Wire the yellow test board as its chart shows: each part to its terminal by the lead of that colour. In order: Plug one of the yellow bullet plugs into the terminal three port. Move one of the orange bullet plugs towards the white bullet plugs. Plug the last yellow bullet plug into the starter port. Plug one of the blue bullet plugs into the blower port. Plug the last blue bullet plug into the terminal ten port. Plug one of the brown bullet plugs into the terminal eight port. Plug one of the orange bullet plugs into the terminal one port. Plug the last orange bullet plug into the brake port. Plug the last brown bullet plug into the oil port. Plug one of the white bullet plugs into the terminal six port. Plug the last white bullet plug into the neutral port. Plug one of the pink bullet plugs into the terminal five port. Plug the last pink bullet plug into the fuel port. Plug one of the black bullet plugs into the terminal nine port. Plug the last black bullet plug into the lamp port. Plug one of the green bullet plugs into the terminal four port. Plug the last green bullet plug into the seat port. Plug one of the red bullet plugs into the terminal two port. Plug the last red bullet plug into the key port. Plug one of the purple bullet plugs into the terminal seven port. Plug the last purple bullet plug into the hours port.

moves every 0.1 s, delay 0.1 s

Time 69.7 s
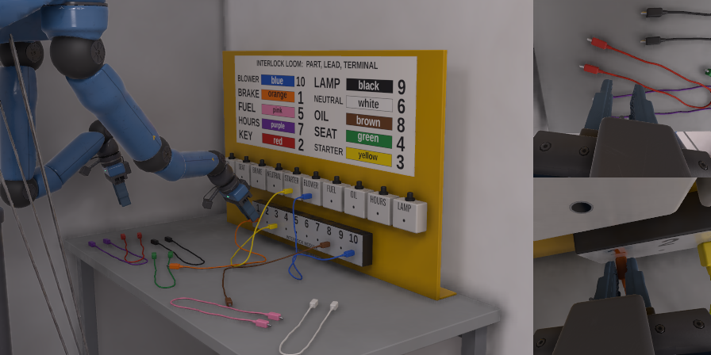C511 R489635784550580534555500417013e426570694 L391622782523597510541500409025e333596716

R503499500500500499500
hold
hold
R502499500501500499511
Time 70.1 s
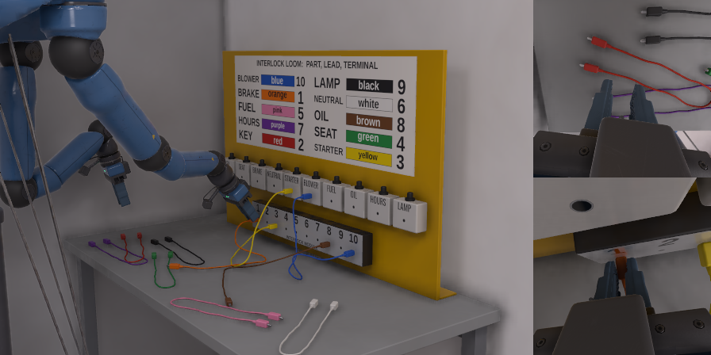C511 R489635784550580534556500417013e427569694 L390622781523597510541500409025e333596716

hold
hold
hold
hold
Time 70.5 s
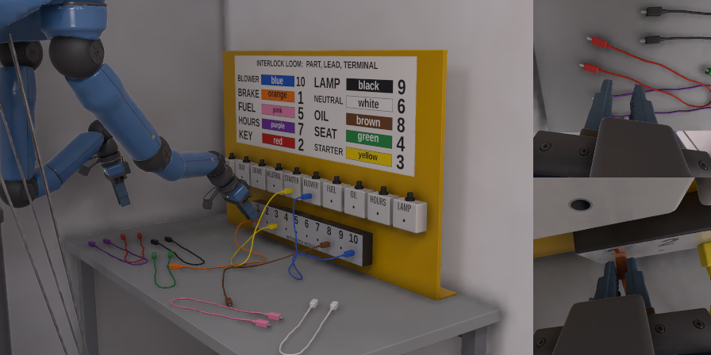C511 R489635784551579534556500417018e427569694 L390622781523597510541500409025e333596716

hold
R498499499
R493496495
R486491491500499500500
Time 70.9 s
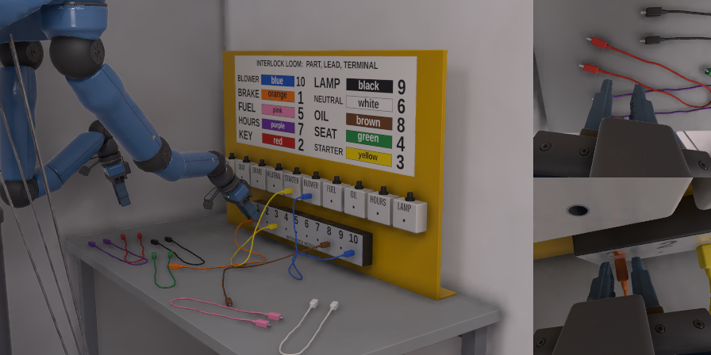C511 R489634784551579534556500417024e426570694 L391622781523597510541500409025e333596716

R478485486499495500500
R471479482499491501500
R467481477499483501500
R466488470499474501500
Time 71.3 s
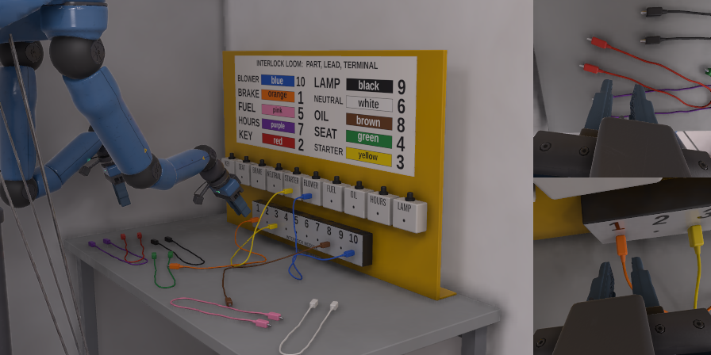C511 R480628779548580537561500421024e420580683 L390622781523597510541500409025e333596716

R467494465498468502500
R470498465498464502500
R474501466498462501500
R475502466498462501500
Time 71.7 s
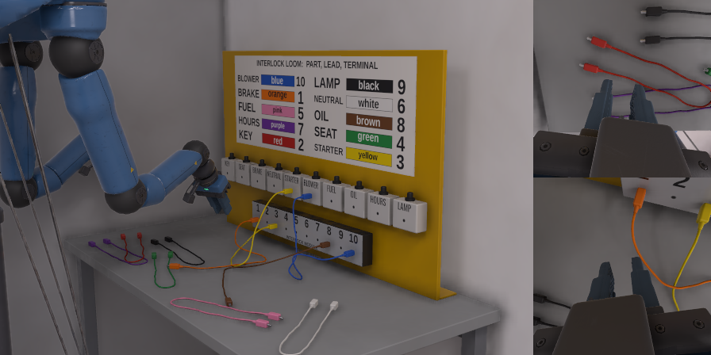C511 R466624764525581552590500456024e414591664 L390622781523597510541500409025e333596716

R475502467497462501500
R476502467497462500500
R477502466497462500500
R477502465497462500500
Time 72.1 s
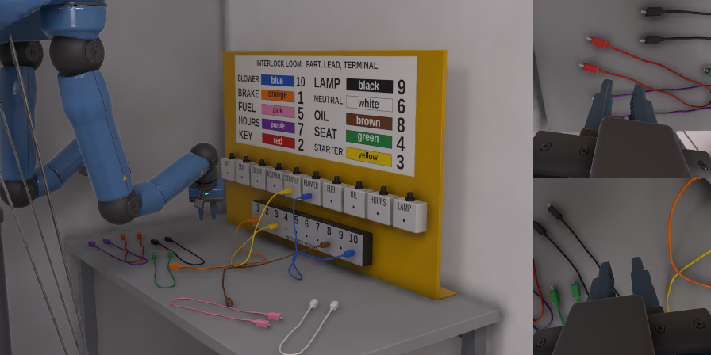C511 R455625749494584554599499512024e413594654 L390622781523597510541500409025e333596716

R477502464497462499500
R476502462498462499500
R476503460499463498500
R476506457500465496500
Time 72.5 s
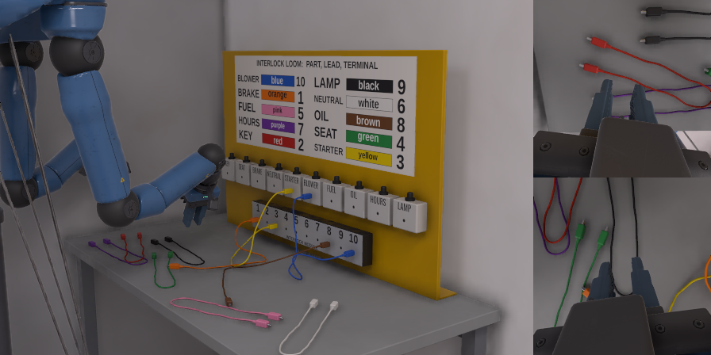C511 R444626733468586540577499564024e413594651 L390622781523597510541500409025e333596716

R479516461500467497500
R485530472498471498500
R491535483497479499500
R496529492497489501500
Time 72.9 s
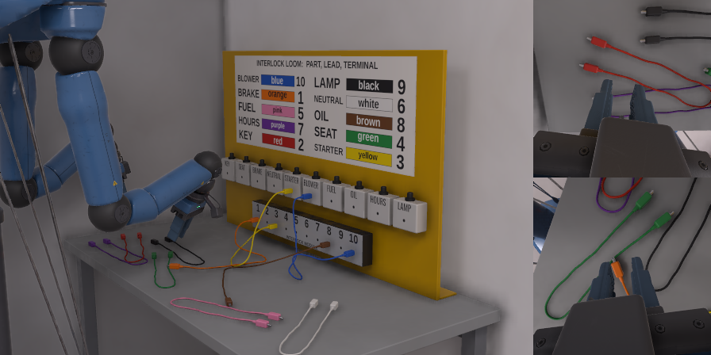C511 R435633717457588520537497593024e409595646 L390622781523597510541500409025e333596716

R500518498498496501500
hold
hold
hold
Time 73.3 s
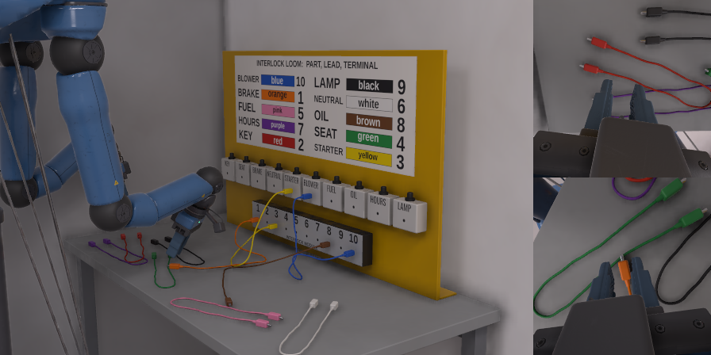C511 R435642715455588513527500596024e409595647 L391622781523597510541500409025e333596716

hold
R502503500
R505507499500499500500
R506513499500496499500
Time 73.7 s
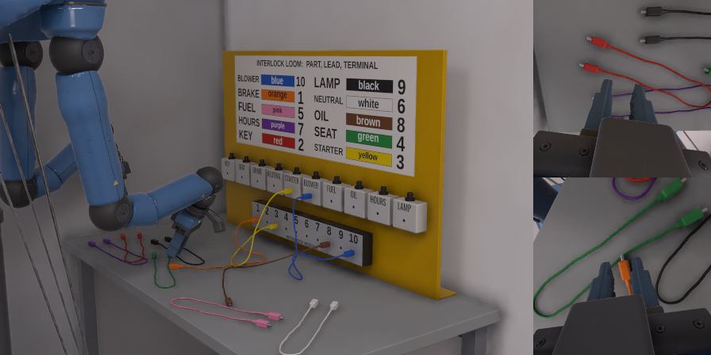C511 R435642715455588513528500596024e410595647 L390622781523597510541500409025e333596716

R505518499499495498500
R502516499499497498500
R500511499
hold
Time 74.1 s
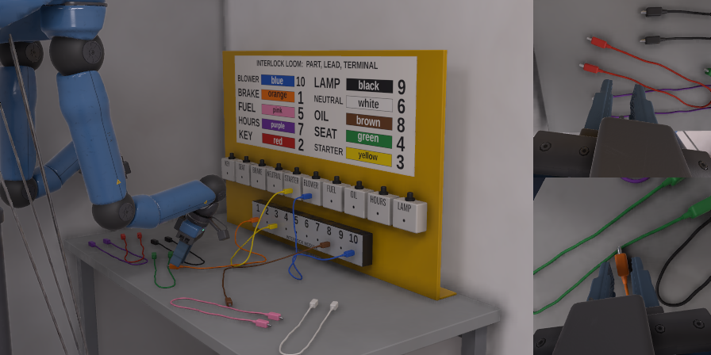C511 R437649715456589510522500597024e411595649 L390622781523597510541500409025e333596716

hold
R500500500
hold
R500500500500500500476
hold
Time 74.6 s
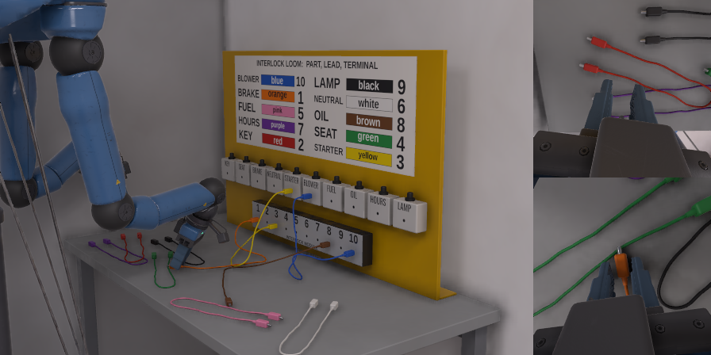C511 R437650715456589510522500597024e411595648 L390622781523597510541500409025e333596716

hold
hold
R500498500
R500491500
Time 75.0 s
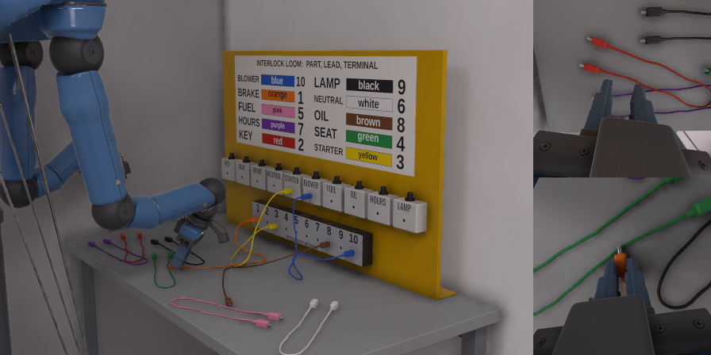C511 R437650715456589510522500597013e411595648 L390622781523597510541500409025e333596716

R500481500501500500500
R501466501504503498500
R501452503507508496500
R501446504508517497500
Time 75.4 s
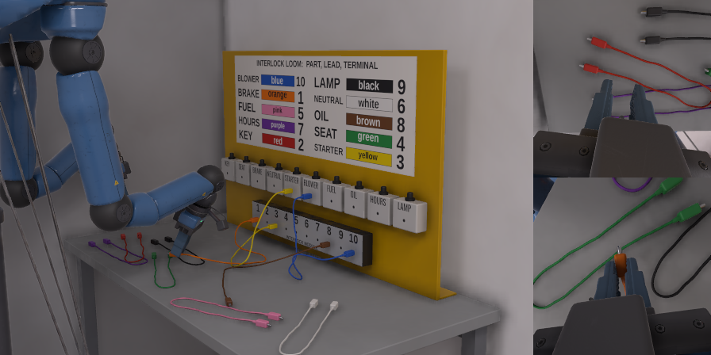C511 R437639715459590515526495596013e410595647 L391622781523597510541500409025e333596716

R502447505507525499500
R507454515503530503500
R512463526499532506500
R517475534495532507500
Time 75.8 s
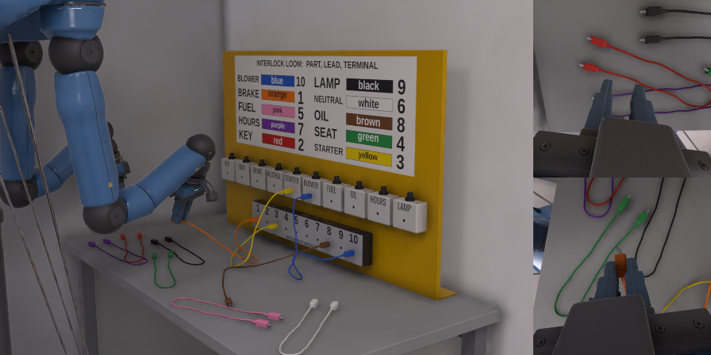C511 R439617720469588536561489579013e407596644 L390622781523597510541500409025e333596716

R519486538492532507500
R520492538495534504500
R520494536499536501500
R519495535500537500500
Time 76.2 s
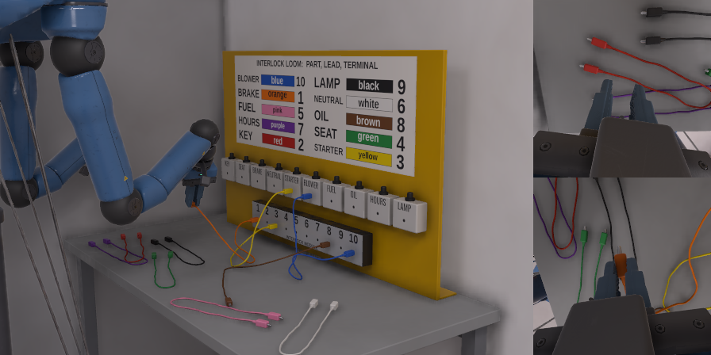C511 R448612736482589541592500539013e414593654 L391622782523597510541500409025e333596716

R520494534501537500500
R521495534501537499500
R521495534500537499500
R521495535500536499500
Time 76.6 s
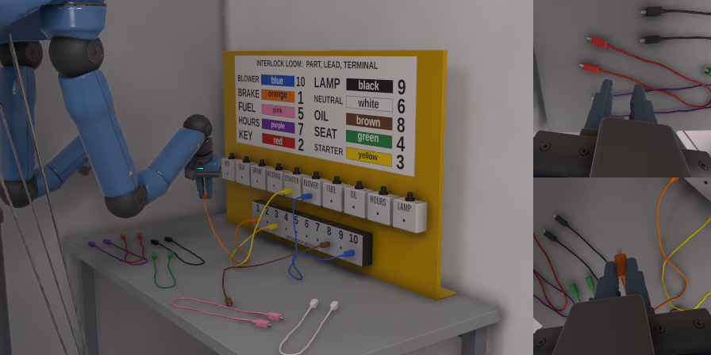C511 R457609752507589545599500484013e416591662 L390622781523597510541500409025e333596716

R523495536501536499500
R525494537501535499500
R528494536500533499500
R535496533500529499500
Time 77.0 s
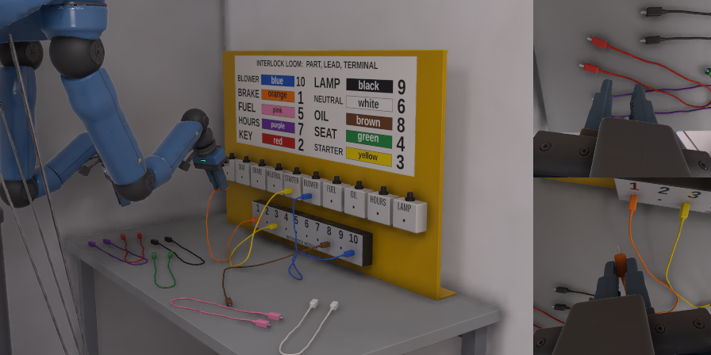C511 R467607768530588536577500436013e418584676 L390622781523597510541500409025e333596716

R539498529500523499500
R532499521500513500500
R522500513
R511500505
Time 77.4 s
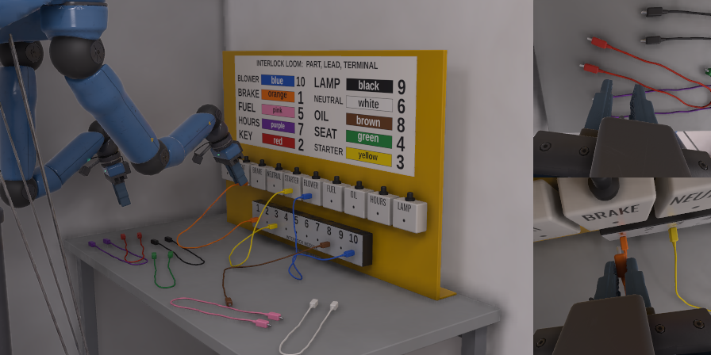C511 R481606780539589526556500417013e425571693 L390622781523597510541500409025e333596716

hold
hold
hold
hold
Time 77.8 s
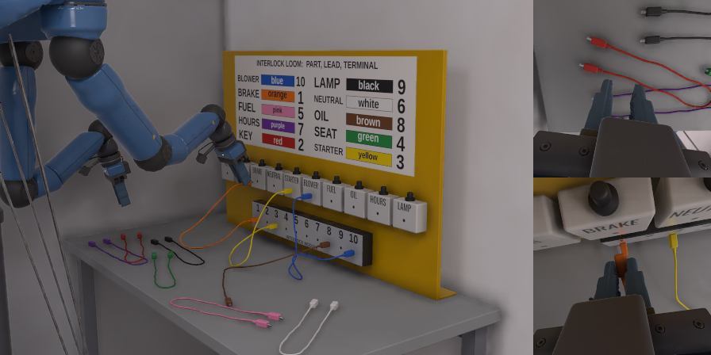C511 R483606780539588526556500417013e427569694 L390622781523597510541500409025e333596716

R505500503
R510500506
R511499507
R509499506
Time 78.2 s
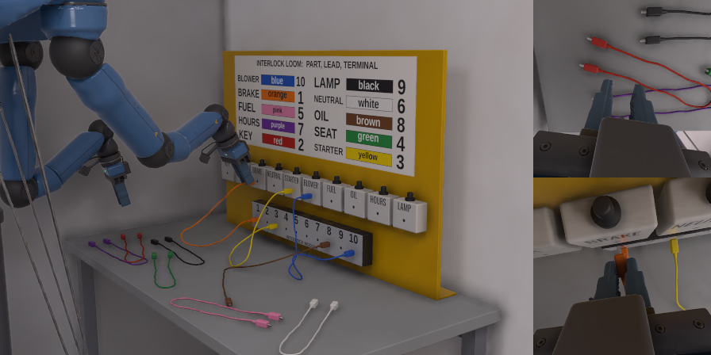C511 R486606782539588526556500417013e428567695 L390622781523597510541500409025e333596716

R510499507
R514499508501501499500
R514500508
R514500508
